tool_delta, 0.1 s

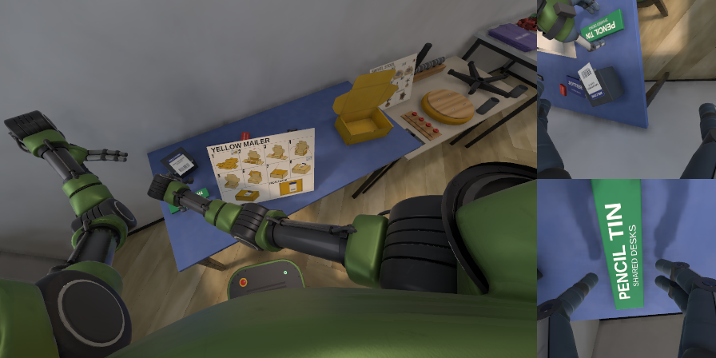R -374 790 337, 2 100 -4, 49 -4 -87, 72, tips 0 -45 146, 12 44 147, -12 44 147. L -598 624 392, 49 87 10, -85 50 -18, 126, tips 0 96 131, 12 -97 132, -12 -96 133. Base. Camera 825, 0 87 49, 100 0 0

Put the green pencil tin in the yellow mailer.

R496500515500500500489t500505500i500497500m500496500 L500500500t500497502i500504502m500504502 B500500500
